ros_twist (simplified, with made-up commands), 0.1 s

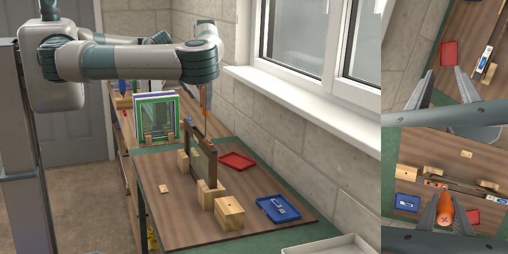R 545 -195 381, 0 -1 -100, -8 100 -1, 27. L 598 67 356, 52 -17 -83, -78 -48 -39, 46. Base. Camera 122 -1388 782, 27 89 -36, 95 -30 -1

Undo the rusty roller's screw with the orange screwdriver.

right_twist: {linear: {x: -0.005, y: 0.001, z: 0.004}, angular: {x: 0.00, y: 0.01, z: -2.13}}
right_gripper: {position: 0.017}
left_twist: {linear: {x: 0.000, y: 0.000, z: 0.000}, angular: {x: 0.00, y: 0.00, z: 0.00}}
left_gripper: {position: 0.046}
cmd_vel: {linear: {x: 0.000, y: 0.000}, angular: {z: 0.00}}
